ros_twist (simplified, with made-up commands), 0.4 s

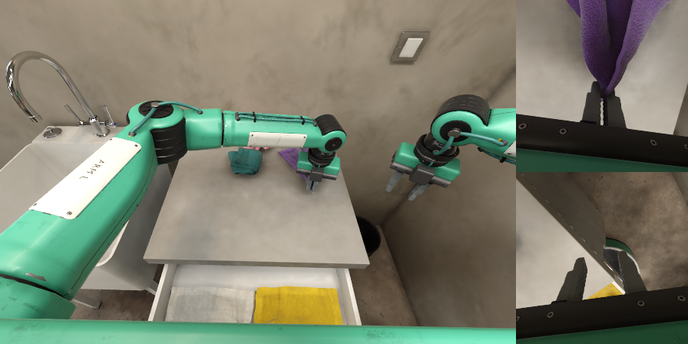R 464 -351 1019, 0 0 -100, -50 -87 0, 40. L 554 -160 914, 0 0 -100, -24 -97 0, 5. Base. Camera 134 -2 1458, 66 1 -75, 2 -100 0

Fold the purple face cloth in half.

right_twist: {linear: {x: 0.000, y: 0.000, z: 0.000}, angular: {x: 0.00, y: 0.00, z: 0.00}}
right_gripper: {position: 0.040}
left_twist: {linear: {x: -0.119, y: 0.062, z: 0.006}, angular: {x: 0.00, y: -0.02, z: -0.27}}
left_gripper: {position: 0.000}
cmd_vel: {linear: {x: 0.000, y: 0.000}, angular: {z: 0.000}}
